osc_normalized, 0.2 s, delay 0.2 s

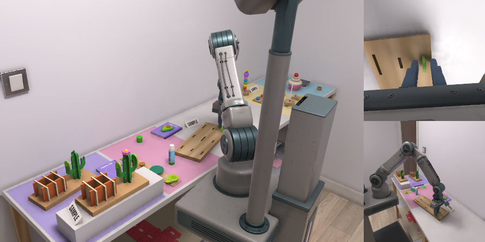R 354 -438 45, 0 0 -100, -99 -11 0, 22. Base. Camera -350 940 831, 51 -74 -45, -82 -58 2

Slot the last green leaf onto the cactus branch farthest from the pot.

[-0.001, -0.002, -0.002, 0.000, 0.000, -0.001, 1.00, 0.000, 0.000, 0.000]
